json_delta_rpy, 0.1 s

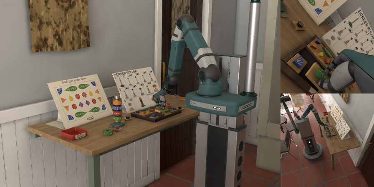R -74 -421 77, -19 1 -98, -7 -100 0, 9, tips 15 30 124, 15 63 125, 7 45 65. Base. Camera 1671 917 674, -73 -64 -23, -66 75 0

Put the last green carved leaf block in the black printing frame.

{"arm": {"position": {"x": 3.0, "y": -3.3, "z": -4.1}, "rotation": {"roll": 0.0, "pitch": 0.6, "yaw": 1.0}, "grip": 0.00}}
